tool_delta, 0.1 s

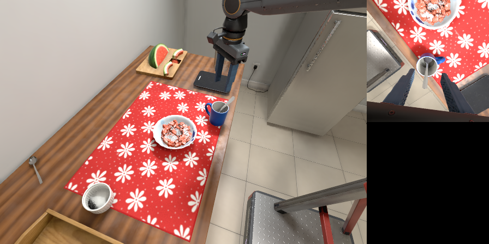R 166 403 559, 3 100 0, -43 1 90, 60. Camera 636, 2 75 66, 100 -3 0

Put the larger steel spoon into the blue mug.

done
